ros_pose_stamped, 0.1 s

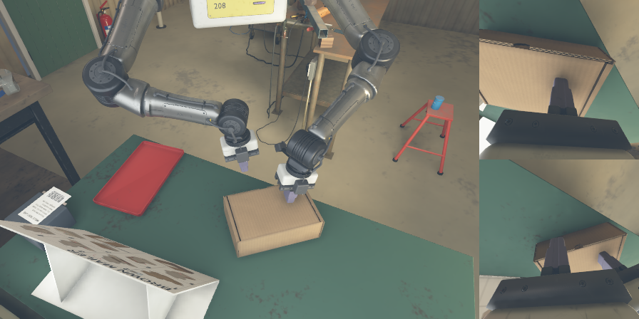R 459 -65 967, 0 14 -99, 0 99 14, 0. L 565 45 929, 0 -14 -99, -1 99 -14, 0. Base. Camera 1081 -188 1605, -71 13 -70, 18 98 -1
right_pose: {position: {x: 0.4592, y: -0.0654, z: 0.9672}, orientation: {x: -0.001, y: 0.997, z: 0.072, w: 0.002}}
right_gripper: {position: 0.0000}
left_pose: {position: {x: 0.5645, y: 0.0448, z: 0.9289}, orientation: {x: -0.005, y: 0.998, z: -0.069, w: 0.001}}
left_gripper: {position: 0.0000}
base: {forward: 0.0000, left: 0.0000, turn_left: 0.000}

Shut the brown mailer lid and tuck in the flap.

right_pose: {position: {x: 0.4597, y: -0.0652, z: 0.9672}, orientation: {x: -0.001, y: 0.997, z: 0.072, w: 0.000}}
right_gripper: {position: 0.0005}
left_pose: {position: {x: 0.5653, y: 0.0460, z: 0.9244}, orientation: {x: -0.005, y: 0.998, z: -0.068, w: 0.002}}
left_gripper: {position: 0.0003}
base: {forward: 0.0001, left: 0.0001, turn_left: 0.000}
